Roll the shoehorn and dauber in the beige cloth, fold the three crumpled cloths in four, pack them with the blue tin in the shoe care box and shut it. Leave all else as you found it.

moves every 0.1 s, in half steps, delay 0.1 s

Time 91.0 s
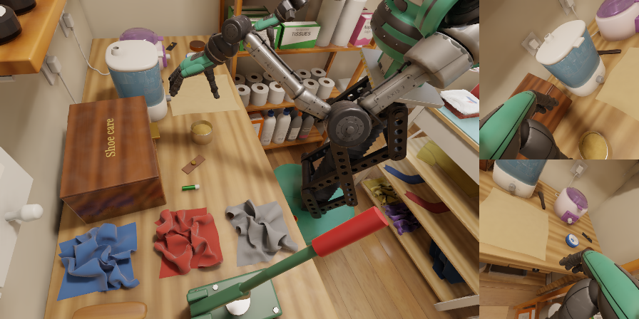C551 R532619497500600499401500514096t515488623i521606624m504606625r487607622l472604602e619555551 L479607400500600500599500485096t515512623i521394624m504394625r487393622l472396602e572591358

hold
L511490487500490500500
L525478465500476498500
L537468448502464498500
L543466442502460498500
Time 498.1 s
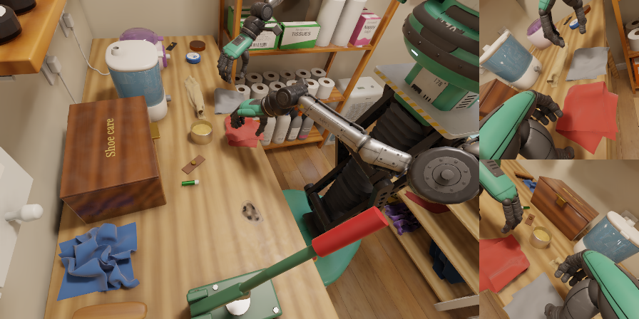C551 R508621444502599488421494439044t515517624i521576625m504576625r487576622l473579609e587534504 L522633396498600503573503432050t515486624i521421625m504421626r487420621l472418609e595576313

R500498500 L499524532498532500500
L498528538498534502500
L496528539500534502500
L498528538500534500500
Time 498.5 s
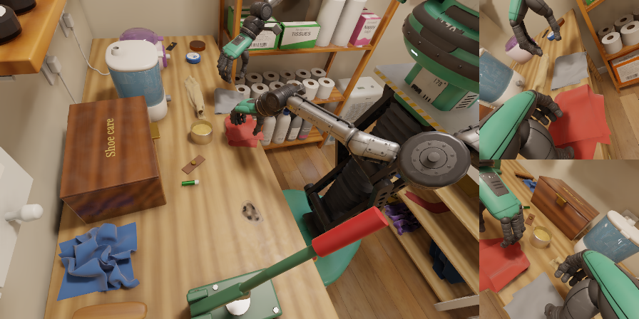C551 R507620445503599488421495439044t515517624i521576625m504576625r487576622l473579609e587534504 L521639403498600502556503417050t515486624i521421625m504421626r487420621l472418609e590574320

L497530534500530500500
L498536524500520502500e488488539
L501542510e491490527
L500536498e496496516
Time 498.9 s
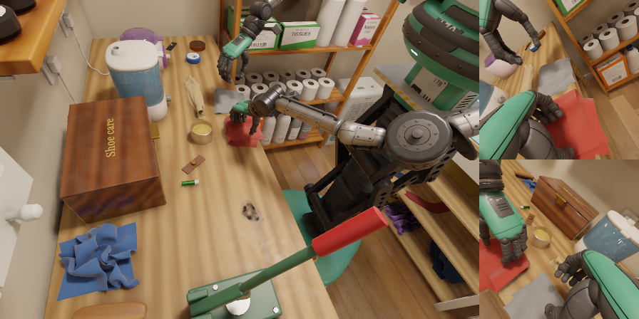C551 R507620445503599488421495439044t515517624i521576625m504576625r487576622l473579609e587534504 L521646408497600502543502410050t515486624i521421625m504421626r487420621l472418609e588572329

L502526496
L502514482
L505506463
L506502437498498500500
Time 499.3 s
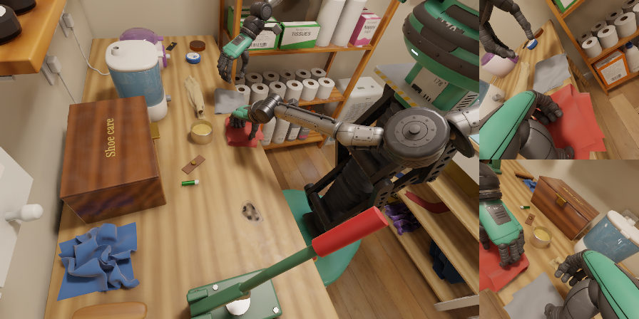C551 R508620445503599488421495439044t515517624i521576625m504576625r487576622l473579609e587534504 L521649405497600502543503410050t515485624i521421625m504421625r487420621l472418609e588572327

R500500496 L506502421498494498500t501500500
R505498485 L506502411500486498500
R510498475 L505502407500478500500
R513496469 L505502405500470500500
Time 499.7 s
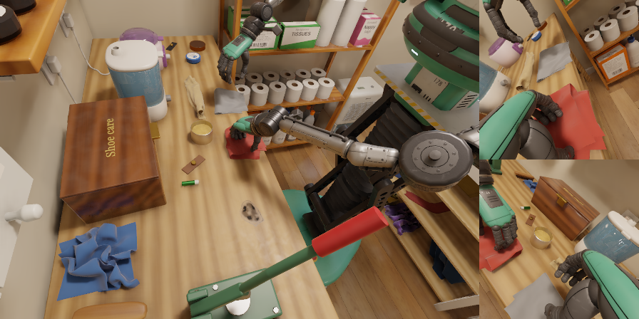C551 R508620442503599488421495439044t515517624i521576625m504576625r487576622l473579609e587534504 L522649389497600502550503414049t515485624i521421625m504421625r487420621l472418609e593574313

R513498469 L505500407500464500500
R513498469 L507500423500466498500t500501500i501500500
R513498471 L506500439498472500500
R513498471 L505502451498476500500
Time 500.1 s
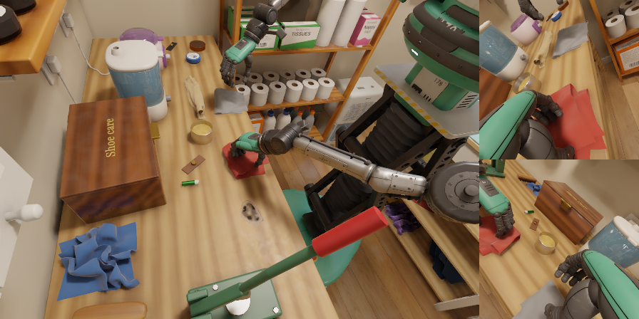C551 R511620436503599488421495439044t515517624i521576625m504576625r487576622l473579609e587536504 L523649374497600501568503427050t515485624i521421625m504421625r487420621l472418609e600575301

R513498471 L506500453500478500500m500500499
R513498469 L508500455500476500500i499500500
R513496467 L508500455500476500500
R513496467 L510500457500474500500t499501500
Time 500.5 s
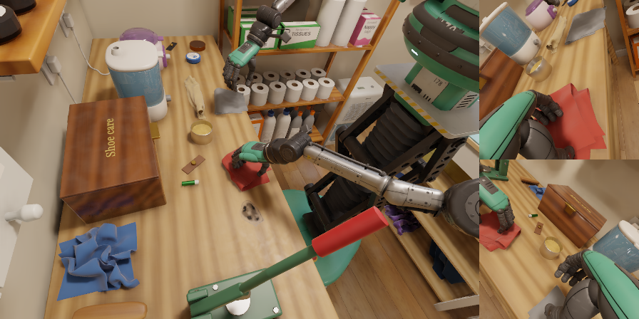C551 R514619430503599488421495439044t515517624i521576625m504576625r487576622l473579609e587539503 L525649365497600501579503439050t515486624i521421625m504421625r487420621l472418609e606577296

R513496469 L508500457498474500500m500500501
R513498469 L512500461498476500500
R511498469 L512500463500476500500t500499500
R513496469 L514500462500476500500
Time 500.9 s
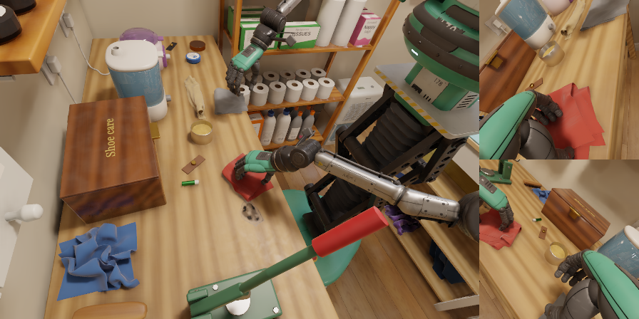C551 R516619424503599488421495439044t515517624i521576625m504576625r487576622l473579609e588543502 L527649356497600500588503453050t515486624i521421625m504420625r487420621l472418609e613579293

R513496471 L515500466500474500500
R513498469 L515500466500476500500
R513498469 L515500470500478500500
R513498469 L517500472498478500500
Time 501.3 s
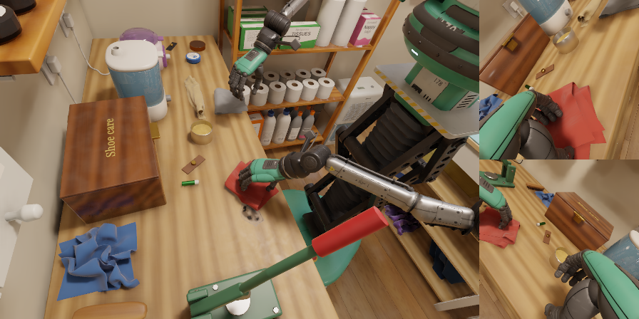C551 R519619417503599488421495439044t515517624i521576625m504576625r487576622l473579609e588548501 L530649350497600499595503469050t515485624i521421625m504420625r487420621l472418609e619581291

R513496469 L518500474498476500500
R513496469 L525502471500470498500
R513496469 L531500469500466498500
R513498469 L534500475500466500500
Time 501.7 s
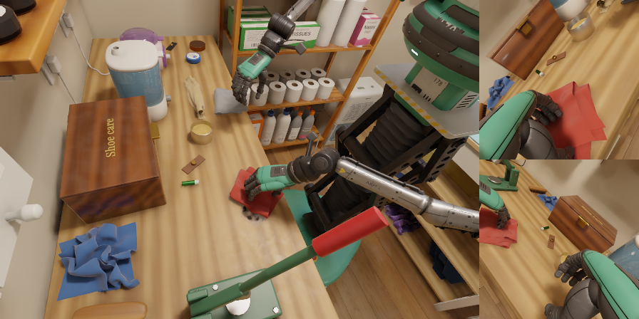C551 R521618411503599488421495439044t515517624i521576625m504576625r487576622l473579609e588553499 L534649344498600499599502488050t515485624i521421625m504420625r487420621l472418609e626583290

R513498471 L531500483500472500500
R508498481 L519500492500484500500
R503498494500500502500
hold
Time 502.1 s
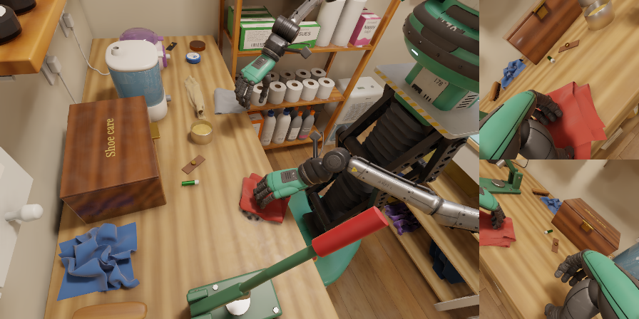C551 R523618407502599488421495439044t515517624i521576625m504576625r487576622l473579609e588556497 L539649342497600499600503501050t515485624i521421625m504420625r487420621l472418609e631585291

R500500500
hold
hold
R500500500 L510500501500496500500
L516500502500492500500
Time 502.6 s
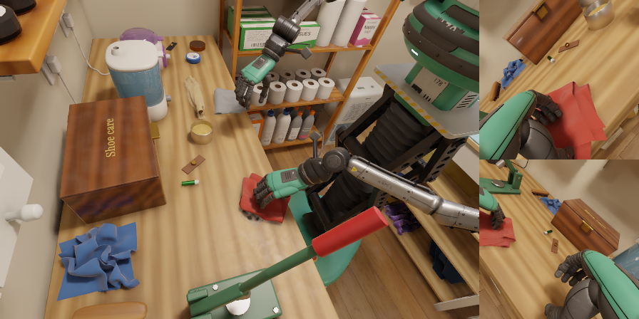C551 R523618407502599488421494439044t515517624i521576625m504576625r487576622l473579609e588556497 L539649342498600498600502502050t515485624i521421625m504421626r487420621l472418609e631585291

L514496503
L508488503500498504500t500502500i500498500m500498499r500498500l500498500
L508468501499498514500
L514454503500496522500t500503500i500498500m500498500r500497500l500497500
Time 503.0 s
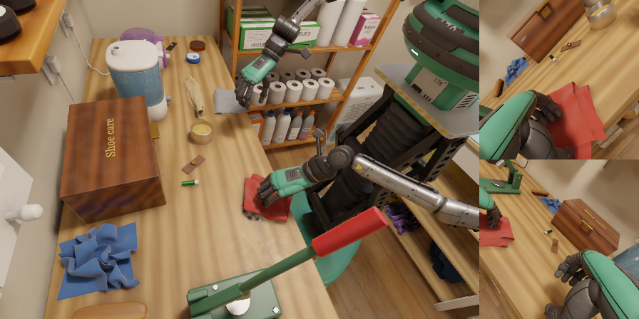C551 R523618407502599488421494439044t515517624i521576625m504576625r487576622l473579609e588556497 L541646342494600498600506505052t515486624i521419625m504419625r487419621l472417609e635585291

L525462506500496524500t500503500i500497500m500497500r500497500l500497500
L533482511500496522500
L538496514498496522500e544502502
L538500516498496522500
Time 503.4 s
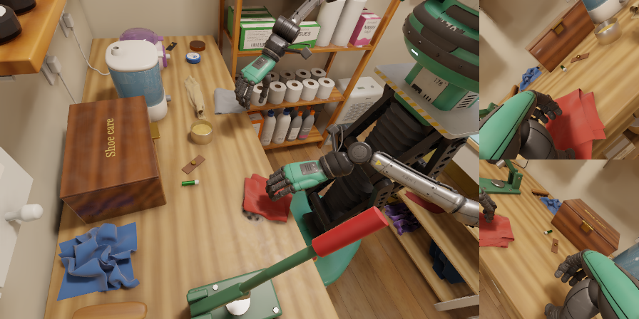C551 R523618407502599488421494439044t515517624i521576625m504576625r487576622l473579609e588556497 L546641344478598498597522508057t515489624i521417625m504416625r487416621l472414609e644585290

L533510513498498522500
L531522509498498522500
L528528503498500524500
L526530503498500526500
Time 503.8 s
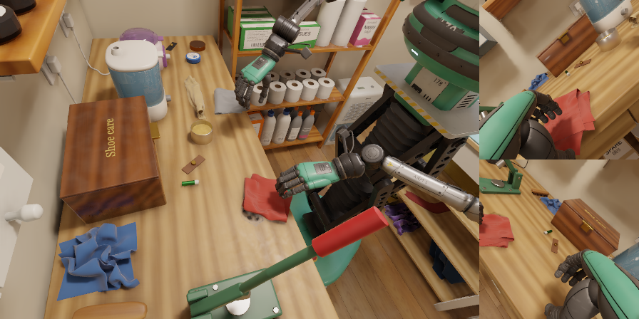C551 R523618407502599488421494439044t515517624i521576625m504576625r487576622l473579609e588556497 L552644346463593496592537509058t515489624i521417625m504416625r487416621l472414609e652586292

L516536500497500526500
L504542500497500528500t500499500i500502500m500502500r500502500l500502500
L486532497496500524500t501495500m500501500
L472516497498500518500t500498500m500502500r500502500
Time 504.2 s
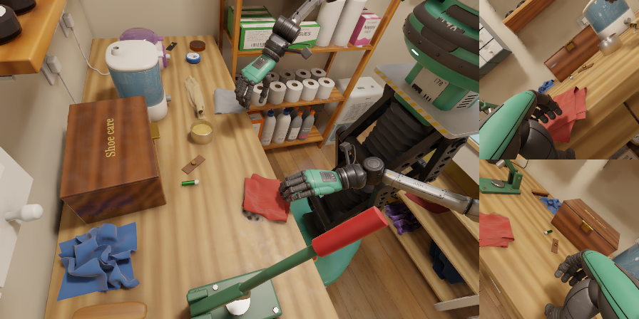C551 R523618407502599488421494439044t515517624i521576625m504576625r487576622l473579609e588556497 L553651346447584495584554508055t515488624i521418625m504417625r487417621l472416609e656588297

L465502495499500510500t500496500i500502500r500502500l500502500
L471500493t500491499i500505500m500503500r500504500l500504500
L485498495t500498500i500504500m500504500
L498496498t500494500i500504500m500502500r500505500l500505500
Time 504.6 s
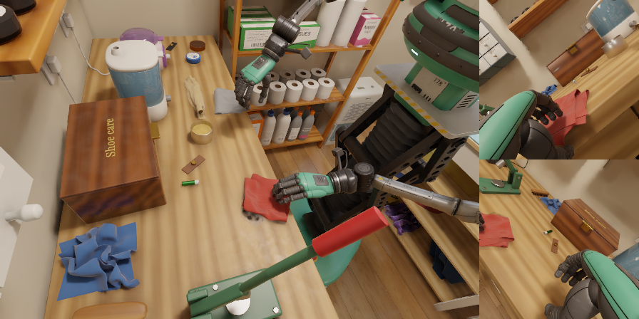C551 R523618407502599488421494439044t515517624i521576625m504576625r487576622l473579609e588556497 L547652345443582494582557508045t515481624i521422625m504420625r487421621l472419609e653589298

L506496501500500502500t500501500m500501500r500502500l500501500
L508496499t500498500i500504500m500504500r500504500l500504500
L506496499r500503500
L506496499500500502500t500497500i500505500m500504500r500505500l500504500
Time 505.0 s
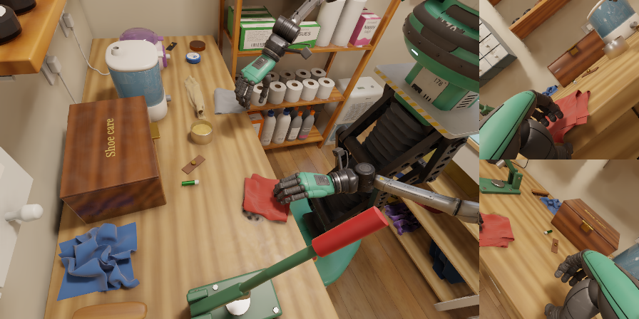C551 R523618407502599488421494439044t515517624i521576625m504576625r487576622l473579609e588556497 L549651345442581494581558508040t515480624i521426625m504424625r487425621l472423609e654589298

L506496501m500504500l500504500
L506498501t500497500i500505500m500504500r500505500l500505500
L506496501t500497500m500504500
L506498501498500502500i500505500m500504500r500505500l500505500
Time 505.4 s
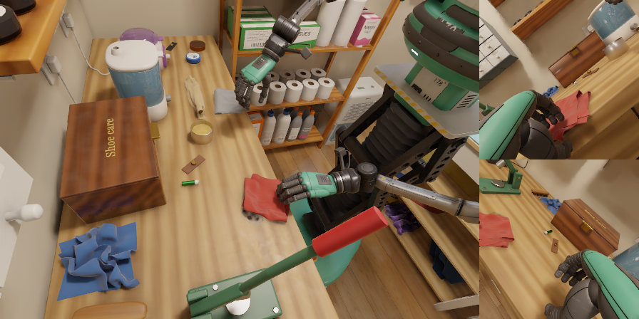C551 R523618407502599488421494439044t515517624i521576625m504576625r487576622l473579609e588556497 L550650345442581494581559508032t515477624i521431625m504429625r487431621l472429609e655589298

L506498501t500497500m500504500
L504498500500500500500t500497500i500505500m500504500r500505500l500505500
L504498500t500497500m500504500r500503500
L504498500t500497500i500505500m500504500r500504500l500504500
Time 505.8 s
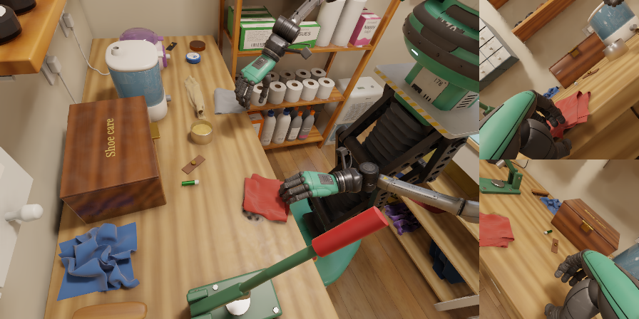C551 R523618407502599488421494439044t515517624i521576625m504576625r487576622l473579609e588556497 L551650345441581494580559508024t515474624i521436625m504434625r487436621l472434609e655589297

L506498499t500497500m500504500r500503500l500503500
L504498500t500494500i500504500m500504500r500505500l500505500
L504498500t500496500m500504500
L504498502t500496500i501505500m500504500r500505500l500505500
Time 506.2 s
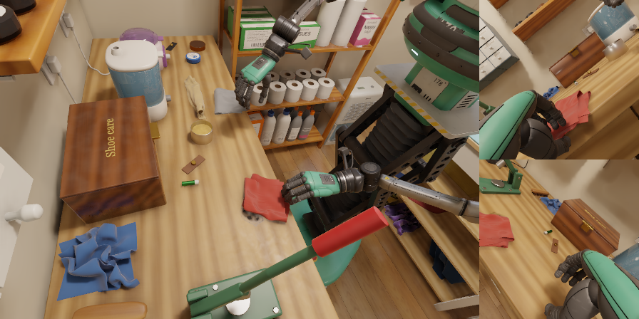C551 R523618407502599488421494439044t515517624i521576625m504576625r487576622l473579609e588556497 L551650346441581494580559508014t515469624i520441625m504439625r487441621l472439609e656588297

L506498501t500497500i501505500m500504500r500505500l500506500
Lt500496500i500505500m500504500r500505500l500506500
L502498500t500496500i500506500m500504500r500505500l500506500
Lt499496500i500506499m500504500r500505500l500506500
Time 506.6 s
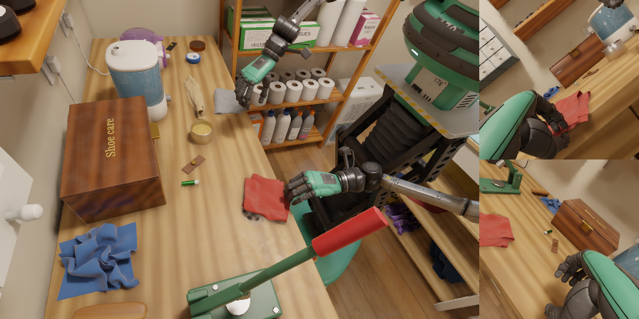C551 R523618407502599488421494439044t515517624i521576625m504576625r487576622l473579609e588556497 L552649346441581494580559508005t516465624i521446626m504443625r487446622l472446609e656588297

Lt499496500i500506499m500504500r500505500l501506500
Lt500496500i500505498m500504500r500505500
Lt500495500i500504499m500504500
Lt500494500m500505500
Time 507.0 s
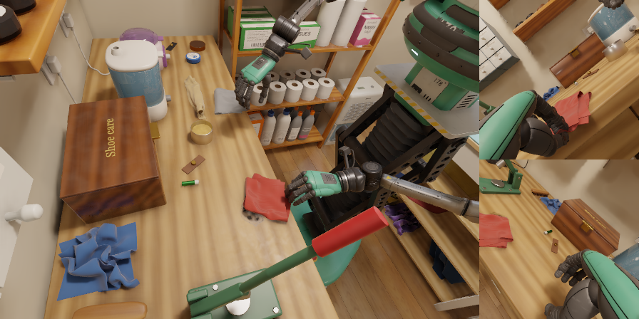C551 R523618407502599488421494439044t515517624i521576625m504576625r487576622l473579609e588556497 L552649346441581494580559508000t515463625i522449626m504448625r487452622l473451610e656588297

Lt500493500i499504499m500505500
Lt500491499
Lt501488496i499507497m500502498
Lt503477491i498513495m500506497
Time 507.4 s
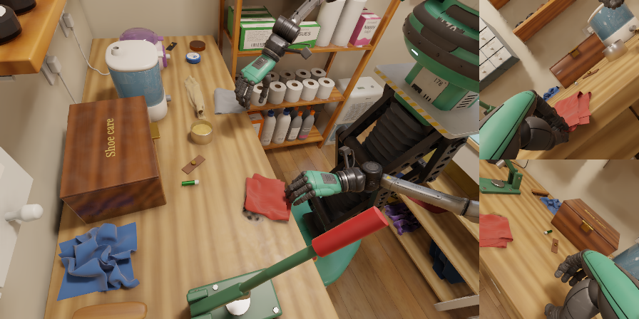C551 R523618407502599488421494439044t515517624i521576625m504576625r487576622l473579609e588556497 L552649346441581494580559508000t514461626i522449626m504450626r487453622l473452609e656588297

Lt504468485i497518492m501509495
Lt504468484i497519491
Lt504469485
Rt500498500i500502500m500503500r500503500l500502500 L500498500500500498500t504469485
R501500494498496500500t500497500i500503500l500503500 L500490498501500494500
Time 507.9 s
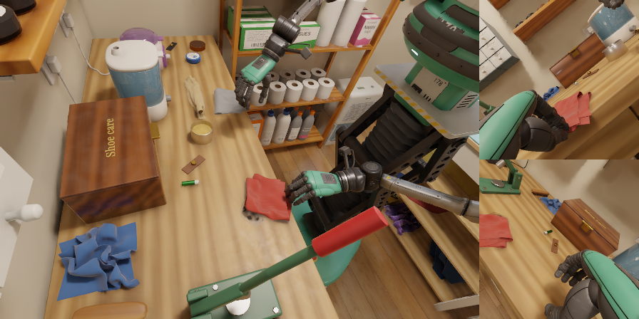C551 R523618407502599488421494439044t515517624i521576625m504576625r487576622l473579609e588556497 L552649346441581494580559508000t514459625i522450626m505451626r487453622l473452609e656588297

R503502488498492500500 L498478496501500488500
R502502484496488500500 L493466495502500484500e496490480
R502502484496488500500 L489458495502500482500e490490477
R503502486496488500500 L487452493502500482500
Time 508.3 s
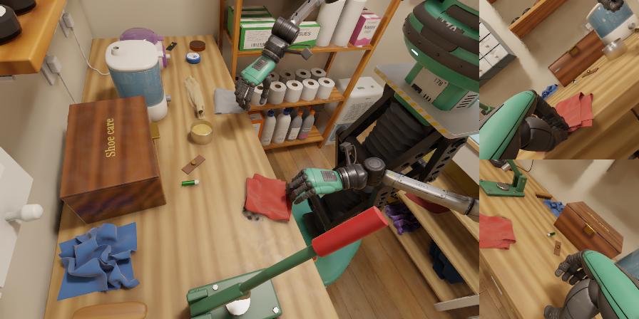C551 R524618405503599486425493434049t515515624i521579625m504579625r487579622l473582609e587557496 L552645345449586495585552509000t514459625i522450626m505451626r487453622l473452609e656586293

R503502486496488500500 L487452495502500482500
R503500486496488500500 L489454495500500482500
R505502485496488500500 L489454495500500482500
R505502485496488500500 L487446491502500480500
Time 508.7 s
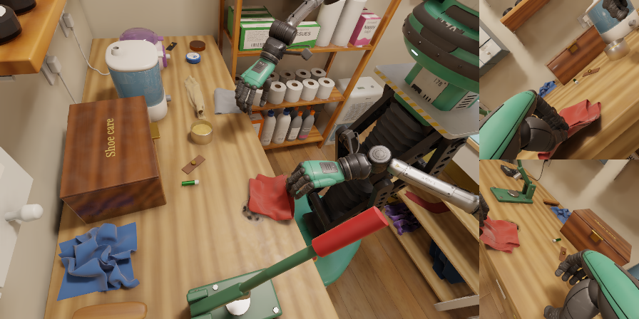C551 R524618402503599484431491429050t515515624i521579625m504579625r487579622l473582609e586558496 L550636344460591496591541509000t514459625i522450626m505451626r487453622l473452609e653585290

R503502486496488500500 L483440490502500478500
R502502484496488500500 L481436488502500478500
R502502484496488500500 L481436488502500478500e452488480
R502502484496488500500 L481430488504500478500e448486483
